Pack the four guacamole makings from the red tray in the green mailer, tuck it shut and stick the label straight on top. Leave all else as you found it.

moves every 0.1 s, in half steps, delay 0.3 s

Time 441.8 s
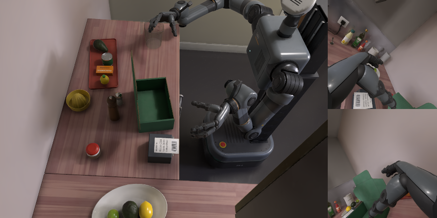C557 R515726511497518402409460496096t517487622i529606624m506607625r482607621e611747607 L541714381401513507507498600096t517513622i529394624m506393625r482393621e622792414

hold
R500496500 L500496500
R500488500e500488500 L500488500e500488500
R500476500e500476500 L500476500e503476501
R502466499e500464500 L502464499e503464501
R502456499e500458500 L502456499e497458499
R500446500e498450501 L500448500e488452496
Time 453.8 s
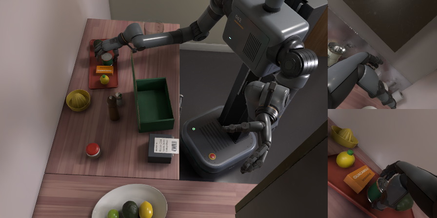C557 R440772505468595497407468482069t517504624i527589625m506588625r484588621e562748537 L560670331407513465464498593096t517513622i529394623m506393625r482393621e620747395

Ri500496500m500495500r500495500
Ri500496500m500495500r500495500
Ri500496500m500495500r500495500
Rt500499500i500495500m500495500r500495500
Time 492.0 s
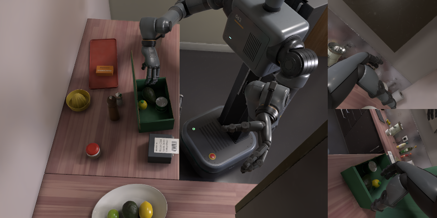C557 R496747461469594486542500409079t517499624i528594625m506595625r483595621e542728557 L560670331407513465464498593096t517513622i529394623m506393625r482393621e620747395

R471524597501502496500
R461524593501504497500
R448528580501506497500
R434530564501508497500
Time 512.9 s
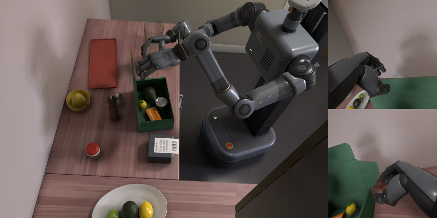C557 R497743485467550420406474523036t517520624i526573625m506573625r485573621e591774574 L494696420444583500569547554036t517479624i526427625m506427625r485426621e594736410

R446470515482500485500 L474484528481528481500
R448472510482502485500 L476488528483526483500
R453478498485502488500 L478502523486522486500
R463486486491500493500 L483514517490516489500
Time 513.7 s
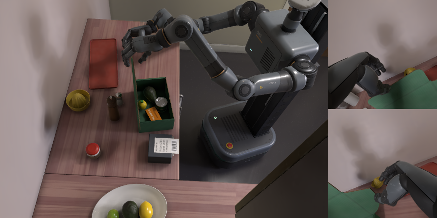C557 R476732486476535409403500526036t517520624i526573625m506573625r485573621e576765568 L484694431466594495593534515036t517479624i526427625m506427625r485426621e589715417

hold
hold
R504502486t499505500i500495500m500494500r500495500 L502518499t500495500i499506500m500505500r500505500
R505502473 L503534503500502500500
R506502464503502501500t500505500i500495500m500494500r500495500 L503542501t500495500i499506500m500505500r500505500
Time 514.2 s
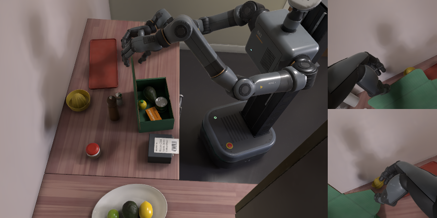C557 R476732486476534409403500526036t517520624i526573625m506573625r485573621e576765567 L484694431466594495593534515036t517479624i526427625m506427625r485426621e589715418

R506502464t500505500i500495500m500494500r500495500 L500542500t500496500i499506500m500505500r500505500
R507502466t500504500i500495500m500494500r500495500e494500483 L501542502t500496500i499506500m500505500r500505500
R505500466t500504500i500495500m500494500r500495500 L501538504t500496500i499507500m500505500r500505500
R505502466t500505500i500495500m500494500r500495500 L503522503t500496500i499507500m500505500r500505500
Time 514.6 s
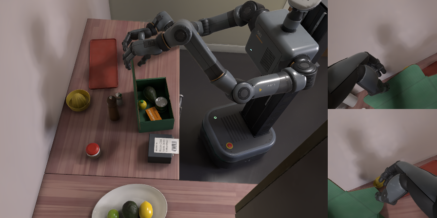C557 R477732481475535410404500527026t517525624i525568625m506567625r486568621e575765564 L484700431466594495593534514025t517475624i525433625m506432625r485431621e589720416

R506502468t500505500i500495500m500494500r500495500 Lt500496500i499507500m500505500r500505500
R505500479t500505500i500495500m500494500r500495500 Lt500495500i499507499m500505500r500505500
Rt500505500i499495500m500494500r501494500 Lt500495500m500506500r500505500
Rt500505500i499494500r500500499 L500500500t500495500m500506500r500506500
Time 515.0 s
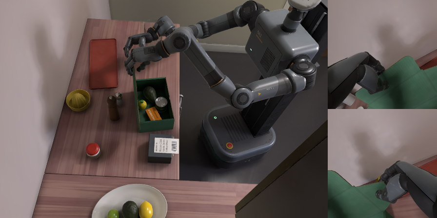C557 R478733473475535410404500527014t517530624i525562625m506559625r486562621e574766559 L485707432466594495593534514014t517470624i525441625m506438625r486438621e590726415

R501500502t500500499i499494500m500498499r500501499 Lt500495500i500501500m500506500r501506500
Rt500504498i500498499m500497498r500498499 Lt500496499i500503499m500500499r501507500
Rt501509497i500498498m500496498r500499500 Lt501492496i499507497m500500498r500502499
Rt502514496i500496497m500495497 L500500500t501487495i499508497m500501498r500504498
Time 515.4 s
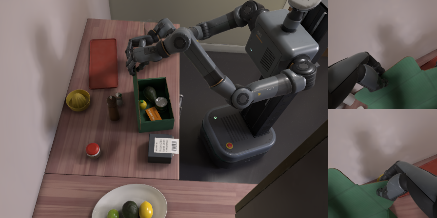C557 R479733471475535410404500527004t517534624i524556625m506553626r486558621e573766557 L485707432466594495593534514002t517465624i524447625m506445625r487444621e590726415

Rm500495497r500498499
Rm500494497 Lm500502499r500503499
hold
Li499508497
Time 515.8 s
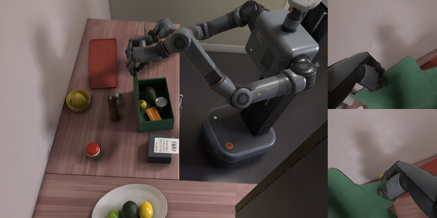C557 R479733471475535410404500527000t517536623i524552623m506553625r486558621e573766557 L485708432466594495593534514000t517464623i524448624m506447623r487447621e590726415

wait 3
L511500502497500516500
L525502504496500531500
L535506502496500537500
L536512504496500537500
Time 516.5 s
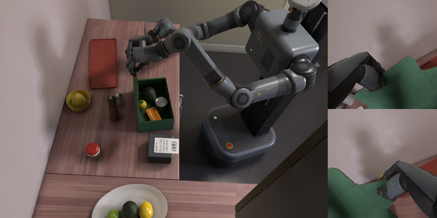C557 R479733471475535410404499527000t517536623i524551623m506553625r486558621e573766557 L485707432465594495593535514000t517463623i524449625m506447623r487447622e590726415

L536516504496500536500e544574469
L534522505496500536500e548570472
Ri500499500 L531530504496498536500
L527536503496498536500
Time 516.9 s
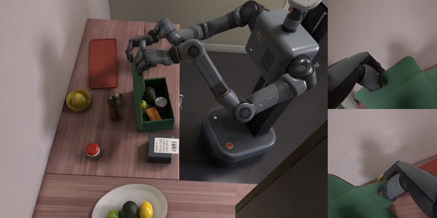C557 R479733471475535410404499526000t516535623i524551623m506553625r486560621e574766558 L491708432441580492579560512000t517463623i524448625m506447623r487447622e597742409

Rt504514496i500501500r500494498 L522542503496500536500t502490497r500504498
Rm500494497 L518548502495500534500
L515554501495500534500
Rt504513496i500498499 L511554500495500534500
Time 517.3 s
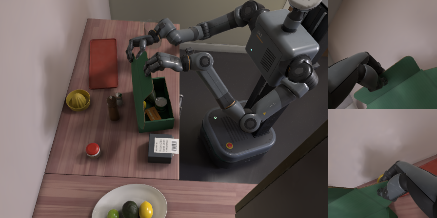C557 R479733471475534409404499526001t515535623i524550623m506554625r486561622e574766558 L498711434421560488559580509000t517462623i524447625m506446624r487446622e608757405

L503540501497500520500
hold
hold
hold
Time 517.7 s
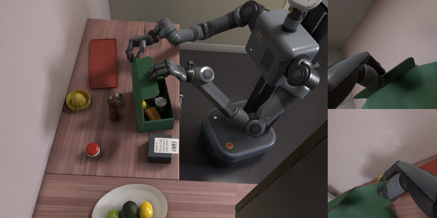C557 R479733471475535410404499526000t516535623i524551622m506554625r486560622e574766558 L502720434408537486537593505000t517462623i524447625m506446623r487448621e620772408

L497518499t501495498i500505498m500501499r500501500
L499530498502498495500t500499500i500501500m500501500r500501500
L499534498t500501500i500499500m500499500r500499500
L497534499t500501500i500499500m500499500r500499499
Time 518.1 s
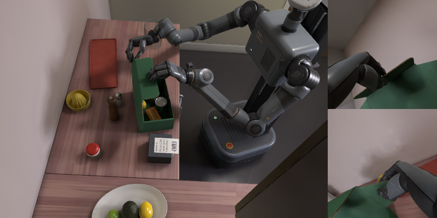C557 R479733471475535410404499527000t516535623i524550622m506553625r486560621e574766558 L502720434408536486536593505000t517462623i524447625m506447623r487448621e622774410

L496536499t500501499i500499499m500499499r500498499
L493536498t500502500i500500499m500499499r500498499e511508500
L491538499501500496500t500508500i501489500m500494499r499489500
L491536499t500514500i501488498m500488499r498483500
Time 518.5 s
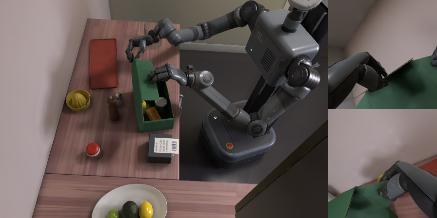C557 R479733471475535410404499527000t516535623i524550622m506553625r486560621e574766558 L503725434408537486536593506007t517466624i524443626m506442625r487445621e624776411

L491532499i502485496m500488498r499488499
L493526498t500505500i501490497m500492498r499493500
L500510500i501494498r500498500
L510490499503500497500i500501501m500501500r500501500
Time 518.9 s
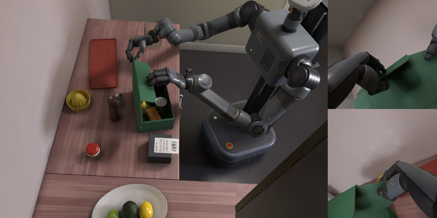C557 R479733471475535410404499527000t516536623i524551622m506553625r486559621e573766558 L502731434408538486537593506031t517476624i526430625m506427625r485431621e626778412

L529468492511502494500i499505502m500503500r500503500
L543456483518504491500m500504500r500504499
L548458472526506489500m500504501r500504499
L543466461531508485500i500502500m500504501
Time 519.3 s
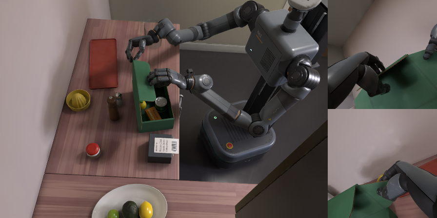C557 R479733471475535410404499527000t517536623i524551623m506553625r486558621e573766557 L504731434409539487538592507040t517479624i526423623m506422624r485425621e627779412

L531482444533510484500r500501500e519484453
L519498429533510484500e525484451
L512506421533508486500r500499501e528484454
L510506420533508486500
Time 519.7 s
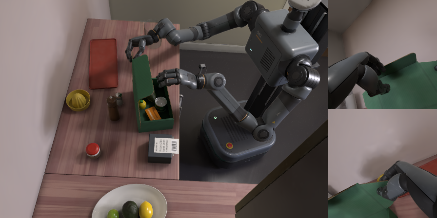C557 R478733471475535410404499527000t517536623i524552623m506553625r486557621e573766558 L514723428412548501547585523035t517479624i526428624m506427624r485429620e630777405

L510506420533510486500
L510508420533510484500
L506510421533508484500
L499512426533508486500
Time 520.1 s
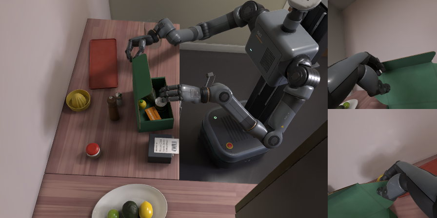C557 R478733471475535410404499527000t517537623i524552623m506553625r486557621e573766558 L517724411419555520558572539034t517479624i526428624m506428624r485428621e636773394

Rt503511497i500496499r500497499 L488514430533510486500
L477514436533510484500
L464516441533508484500
L453520447531508485500
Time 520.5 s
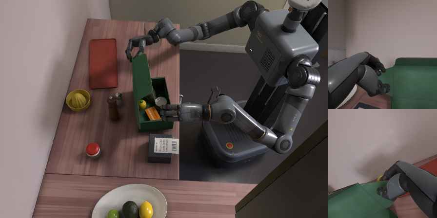C557 R479733471475535410404499527000t517537623i524552623m506553625r487557620e573766558 L518727395427555540568554550034t517479624i526428624m506428624r485428621e642768385

L445522452531508487500
L440522456533508486500
L440520464533508484500
L442514474533510484500
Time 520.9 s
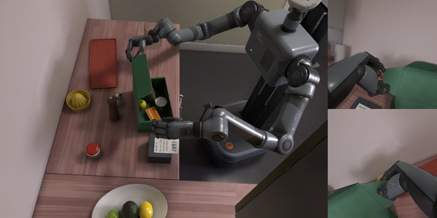C557 R478733471475535410404499527000t517537623i524552623m506553625r487557620e573766558 L509730383436551558577532556034t517479624i526428624m506428624r485428621e638760380

L446510485531510485500
L454504495529508487500
L473502501518504491500
hold
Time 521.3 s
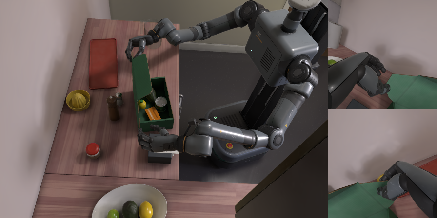C557 R478733471475535410404499527000t517537623i524552623m506553625r487557620e573766558 L497734376446540574583509555034t517479624i526428624m506428624r485428621e625751381

L500500500
hold
Rt502510497i500495498
L501500502t500497500i500502500m500503500r500504500
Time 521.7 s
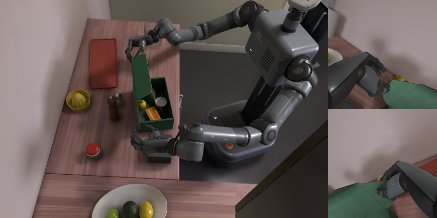C557 R478733471475535410404499527000t517537623i524552623m506553625r487557620e573766558 L492734376451534580585499553034t517479624i526428624m506428624r485428621e616745384

L499498515t500494500i500504500m500505500r501506500
L497496529500498500500i500504500m500505500r501506500
L498496535t500495500i500504500m500505500r501506500
L498498535500498500500t500496500i500504500m500505500r501506500
L496498536501498502500t500495500i500504500m500505500r501506499
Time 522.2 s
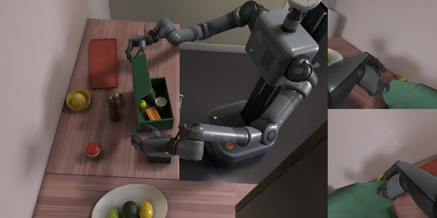C557 R478733471475535410404499527000t517537623i524551623m506553625r487556620e573766558 L492734378450535580585499553029t517476624i526430624m506431625r485431621e617746384

L496498536501498502500t500495500i500504500m500505500r501506499
L498498535t500495500i500504500m500505500r501506500
L497496533500498500500t500495500i500504500m500505500
L499498522t500495500i500505500m500505500r500499500
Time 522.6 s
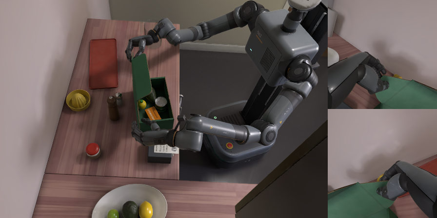C557 R478733471475535410404499527000t517537623i524551623m506553625r487556620e573766558 L491733385449534579584500555017t517470624i525435624m506437625r486439621e617749385

Lt500500499i500505500m500505500
Li500505500m500505500
Lt500501500i500505500m500501500
Li500505500
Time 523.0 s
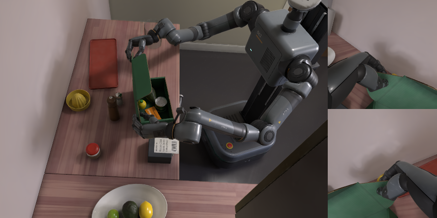C557 R478733471475535410404499527000t517537623i524551623m506553625r487556620e573766558 L490733391448534578583500556006t517465624i525440625m506443625r486442622e618751387

Lt500498500i500501500m500503499r500501500
Lt501493497i500502498m500504498r500502499
Lt501488496i500504498m500505498
Li500504498m500505498r500502499
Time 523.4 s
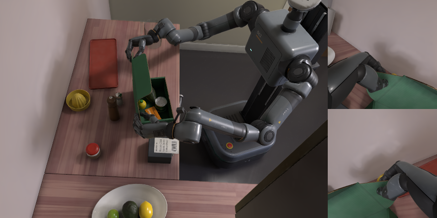C557 R478733471475535410404499527000t517537623i524551623m506553625r487556620e573766558 L490733392448534578583500556003t517466624i524446625m506445625r486441621e618751387

Rt501510496i500494497m500496498 Lm500506498
Lt502489497i500504499
hold
Lm500506497
L501498497i500504498
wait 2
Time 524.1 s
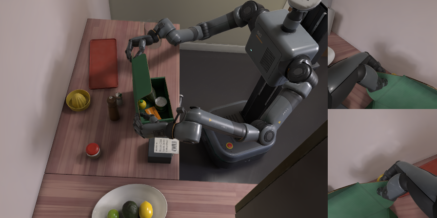C557 R478733471475535410404500527000t517536623i524551623m506553625r487556620e573766558 L490733392448534578583500555000t516463623i524449624m506447625r486442621e618751387

R515500495500516500500 L513500502498488501500
R528500488500532500500 L524500508498476501500
R533500484500538500500 L531500515500470500500e536538500
R531500480500538500500 L528500518502470499500e527538510
R529500481500538500500 L521500524502472499500
R527500480498538501500 L520500531500474500500
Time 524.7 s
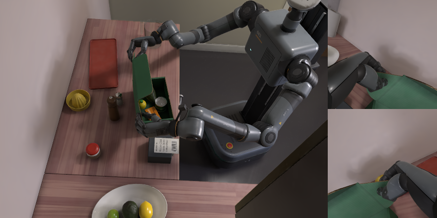C557 R481733471464535413407500538000t516536623i524551623m506553625r487557620e575770554 L492733392441535573578501563000t516463623i524448623m506447625r486442621e621755386

R526502478498538501500t502509498e503502448 L518500534500472500500
R527502475500536500500 L517502534501472502500
R524504477502536499500r500501501 L517504536501474502500
R520506478500536500500e490486453 L517504534502476499500
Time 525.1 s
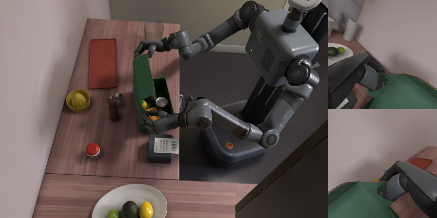C557 R486733468441534427422500563000t516537623i524551623m506553625r487556620e579774542 L497733394427535558562500578000t516461623i524447624m506446625r486442620e626763390

R514504485500522500500e487486475 L509502524502486499500t501492497i499507497m500506497
R504502492i499493497r500499500 L501502515500496500500
hold
hold
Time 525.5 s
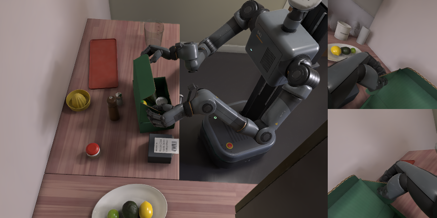C557 R491733465423534446442500582000t517538623i524552623m506553625r487556621e578772532 L501733399416534542544500590000t517462623i524446624m506447625r487443620e626770398

hold
R504504492499508498500e495492491 L504502511500508500500t501493498i500505499m500504499
R511506488499514498500e490486483 L510504516500514500500t500497499i500502499m500501499
R514506485501516497500e488484479 L510506517499516498500t500501500i500500499m500500499r500499500
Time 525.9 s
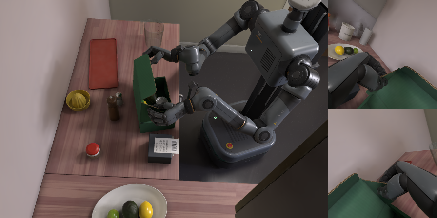C557 R491733465421534448445500583000t517537623i524552623m506553625r487555621e577772531 L502733400415534539542500591000t517463623i524447624m506448624r487443620e626771400

R512506485502518499500e488484477 L510506522501518497500t500501500i500500499m500499499r500498500
R510506486502520499500e491484469 L512506528502522499500t500502500i500500499r500497500
R512506485499520498500e497486463 L514506533500526500500t500502500i500500499m500500499r500497500
R511506483499514498500 L513508538499522498500t499504499i500498499m500497498r499494500
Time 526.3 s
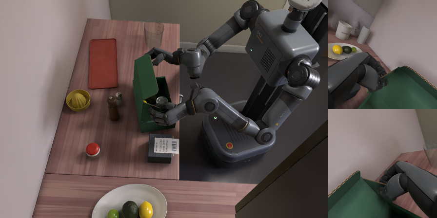C557 R493734463418534455452501588000t517537623i524552623m506553625r487555621e576770529 L504734401417534544548501588002t517464623i524444624m506445625r487443620e628771398

R510506486502506499500t500509497m500498499r500499500 L513508542t499510499i501493499m500488499r499490501
R511508490 L510510541t499515499i501490499m500486498r499489501
R514512493 L511512536500506500500t499514499i501493499m500489498
R519518493500498500500 L514520527t499510500m500497500
